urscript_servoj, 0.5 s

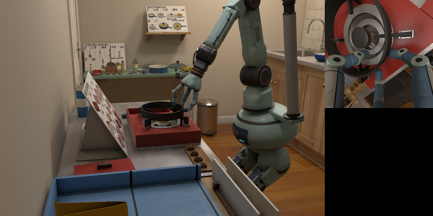R joints -19 -2 131 -38 18 -129, 412 106 134, 47 2 -88, -88 -1 -47, 46, tips 0 -30 146, 27 16 147, -27 16 147. Torso joints 180. Base. Camera 917 1371 535, -30 -91 -29, -95 31 0
servoj([-0.3267, -0.0369, 2.2788, -0.6624, 0.3059, -2.2514])
rq_move(172)
set_thumb([0.000, -0.030, 0.146])
set_index([0.027, 0.016, 0.147])
set_middle([-0.027, 0.016, 0.147])
set_torso([0.180])
set_base([0.000, 0.000, 0.0000])

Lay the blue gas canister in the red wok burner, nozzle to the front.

servoj([-0.3319, -0.0787, 2.2530, -0.5580, 0.3638, -2.3586])
rq_move(173)
set_thumb([0.000, -0.030, 0.147])
